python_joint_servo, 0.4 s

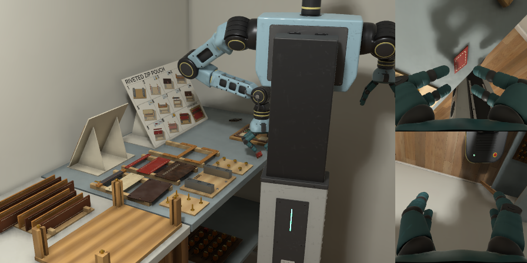R joints 29 85 -41 142 78 -86 -35, 305 -275 195, 0 0 -100, 0 100 0, 112, tips 19 -66 131, 19 66 131, -19 66 131, -19 -66 131. L joints 44 52 -121 142 -158 77 35, 101 145 24, -8 -3 -100, 33 -94 0, 34, tips 19 25 109, 19 -25 110, -19 -25 109, -19 25 109. Torso joints 841. Base. Camera -1571 -73 739, 90 25 -35, 27 -96 0
right.servo_j([0.510, 1.491, -0.723, 2.483, 1.361, -1.498, -0.605])
right.gripper.move(0.112)
right.move_thumb(0.019, -0.066, 0.131)
right.move_index(0.019, 0.066, 0.131)
right.move_middle(-0.019, 0.066, 0.131)
right.move_ring(-0.019, -0.066, 0.131)
left.servo_j([0.773, 0.907, -2.113, 2.473, -2.756, 1.347, 0.605])
left.gripper.move(0.034)
left.move_thumb(0.019, 0.025, 0.109)
left.move_index(0.019, -0.025, 0.110)
left.move_middle(-0.019, -0.025, 0.109)
left.move_ring(-0.019, 0.025, 0.109)
torso.move(0.841)
base.move(0.000, 0.000, 0.000)

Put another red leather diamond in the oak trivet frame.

right.servo_j([0.510, 1.493, -0.723, 2.484, 1.361, -1.497, -0.605])
left.servo_j([0.769, 0.906, -2.115, 2.465, -2.759, 1.341, 0.604])
left.move_thumb(0.019, 0.025, 0.110)
left.move_middle(-0.019, -0.024, 0.109)
